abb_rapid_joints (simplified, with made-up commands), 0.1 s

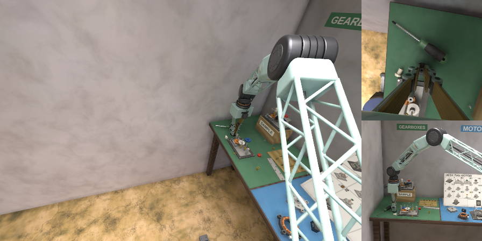R joints -20 59 74 0 47 -26, 929 321 851, 0 0 -100, 71 -70 0, 13. Torso joints 158. Camera 53 255 1598, 66 41 -63, 53 -85 0
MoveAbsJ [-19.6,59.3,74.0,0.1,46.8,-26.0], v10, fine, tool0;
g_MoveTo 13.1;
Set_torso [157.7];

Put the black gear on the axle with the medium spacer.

MoveAbsJ [-19.4,58.7,74.4,0.1,46.9,-26.3], v30, fine, tool0;
g_MoveTo 7.8;
